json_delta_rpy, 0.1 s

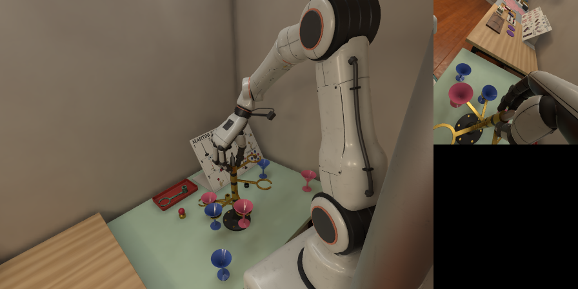R 519 -21 294, 4 -11 -99, 7 99 -11, 18, tips 22 48 176, 34 88 178, 8 85 176, -14 61 79, -31 60 72. Base. Camera -106 367 790, 78 -41 -48, -51 -86 -9

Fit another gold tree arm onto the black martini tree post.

{"arm": {"grip": 0.03, "thumb": {"thumb_x": -0.5, "thumb_y": -5.6, "thumb_z": 1.5}, "index": {"index_x": 0.6, "index_y": 4.0, "index_z": 1.0}, "middle": {"middle_x": 0.0, "middle_y": 2.5, "middle_z": 1.0}}}
